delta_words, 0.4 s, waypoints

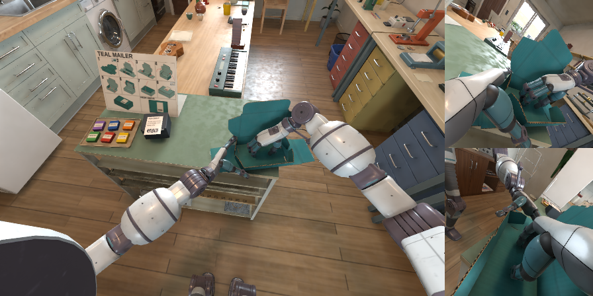R 184 679 448, -6 100 0, -99 -6 -8, 56, tips 21 19 153, 30 95 155, 6 96 155. L 95 668 403, 94 32 9, 9 -1 -100, 119, tips 15 16 150, 40 -179 118, 6 -185 131. Base. Head 8 55. Camera 1505, 0 82 57, 100 0 0

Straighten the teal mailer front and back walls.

R right 1 down 7 near 1 tipleft 1 open 2t501498501i500500500m500499500 L right 1 down 1 away 1 tipaway 0t500499501i495498497m500500500 B500500500 E500499
